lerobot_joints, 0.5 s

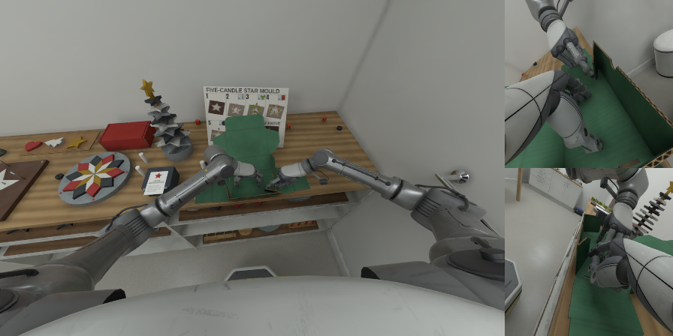R joints 27 51 -47 105 95 -52 -50, 502 -167 14, -10 23 -97, 13 97 21, 0, tips 27 86 102, 31 120 130, 5 43 70, -10 41 63. L joints 30 22 -48 102 53 -68 -25, 529 -17 17, 1 -1 -100, -10 99 -1, 82, tips 11 -1 133, 25 -99 135, 6 -100 135, -11 -102 131. Torso joints 841. Base. Head -4 53. Camera 125 -6 691, 59 -4 -80, -8 -100 0
{"right_j1.pos": 27.1, "right_j2.pos": 51.0, "right_j3.pos": -47.1, "right_j4.pos": 104.5, "right_j5.pos": 95.3, "right_j6.pos": -51.9, "right_j7.pos": -49.6, "right_grip.pos": 0, "right_thumb_x.pos": 27.2, "right_thumb_y.pos": 85.6, "right_thumb_z.pos": 102.1, "right_index_x.pos": 31.3, "right_index_y.pos": 119.9, "right_index_z.pos": 130.2, "right_middle_x.pos": 5.4, "right_middle_y.pos": 43.2, "right_middle_z.pos": 70.4, "right_ring_x.pos": -10.4, "right_ring_y.pos": 40.9, "right_ring_z.pos": 63.4, "left_j1.pos": 30.5, "left_j2.pos": 22.0, "left_j3.pos": -48.1, "left_j4.pos": 102.2, "left_j5.pos": 53.1, "left_j6.pos": -68.0, "left_j7.pos": -25.4, "left_grip.pos": 79, "left_thumb_x.pos": 10.5, "left_thumb_y.pos": -1.0, "left_thumb_z.pos": 133.5, "left_index_x.pos": 24.6, "left_index_y.pos": -98.9, "left_index_z.pos": 135.4, "left_middle_x.pos": 6.0, "left_middle_y.pos": -100.2, "left_middle_z.pos": 134.6, "left_ring_x.pos": -11.1, "left_ring_y.pos": -101.8, "left_ring_z.pos": 131.1, "t1.pos": 841.3, "forward.pos": 0.0, "left.pos": 0.0, "turn_left.pos": 0.0, "pan.pos": -4.3, "tilt.pos": 53.4}

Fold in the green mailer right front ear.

{"right_j1.pos": 23.7, "right_j2.pos": 53.7, "right_j3.pos": -46.4, "right_j4.pos": 109.2, "right_j5.pos": 86.4, "right_j6.pos": -45.0, "right_j7.pos": -40.4, "right_grip.pos": 0, "right_thumb_x.pos": 26.9, "right_thumb_y.pos": 85.5, "right_thumb_z.pos": 102.3, "right_index_x.pos": 31.8, "right_index_y.pos": 118.4, "right_index_z.pos": 130.6, "right_middle_x.pos": 5.5, "right_middle_y.pos": 43.0, "right_middle_z.pos": 69.1, "right_ring_x.pos": -10.8, "right_ring_y.pos": 40.4, "right_ring_z.pos": 63.4, "left_j1.pos": 30.2, "left_j2.pos": 21.7, "left_j3.pos": -48.6, "left_j4.pos": 100.6, "left_j5.pos": 53.1, "left_j6.pos": -67.4, "left_j7.pos": -26.3, "left_grip.pos": 78, "left_thumb_x.pos": 10.5, "left_thumb_y.pos": -3.1, "left_thumb_z.pos": 134.0, "left_index_x.pos": 24.5, "left_index_y.pos": -99.3, "left_index_z.pos": 135.9, "left_middle_x.pos": 6.0, "left_middle_y.pos": -100.8, "left_middle_z.pos": 135.6, "left_ring_x.pos": -11.1, "left_ring_y.pos": -101.6, "left_ring_z.pos": 131.1, "t1.pos": 840.2, "forward.pos": 0.0, "left.pos": 0.0, "turn_left.pos": 0.0, "pan.pos": -4.2, "tilt.pos": 53.3}
